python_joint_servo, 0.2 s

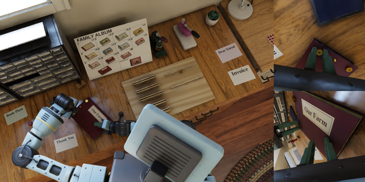R joints 104 -12 -92 88 50 -42 -63, 378 318 51, 11 78 -61, -8 -61 -79, 24. L joints 105 83 -76 109 -94 87 100, 434 478 43, -1 1 -100, 96 -27 -2, 14. Torso joints 304. Base. Camera 142 62 1435, 32 5 -95, 14 -99 0
right.servo_j([1.821, -0.214, -1.609, 1.530, 0.871, -0.736, -1.100])
right.gripper.move(0.024)
left.servo_j([1.831, 1.455, -1.327, 1.900, -1.639, 1.524, 1.740])
left.gripper.move(0.014)
torso.move(0.304)
base.move(0.000, 0.000, 0.000)

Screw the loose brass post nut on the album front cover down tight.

right.servo_j([1.819, -0.216, -1.616, 1.523, 0.875, -0.739, -1.104])
right.gripper.move(0.026)
left.servo_j([1.810, 1.455, -1.304, 1.898, -1.638, 1.525, 1.280])
left.gripper.move(0.000)
